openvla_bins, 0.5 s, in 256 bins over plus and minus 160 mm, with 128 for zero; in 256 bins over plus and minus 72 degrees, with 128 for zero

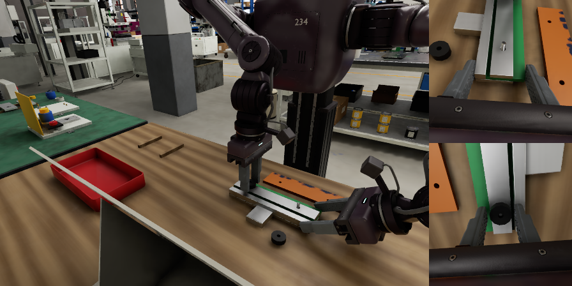R 85 92 604, 5 90 44, -66 36 -66, 35. L 203 149 518, -61 26 74, 65 -36 67, 63. Base. Camera 1240, -5 -90 -43

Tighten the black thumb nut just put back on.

129 128 128 123 36 84 27 128 128 128 128 128 128 111 128 128 128
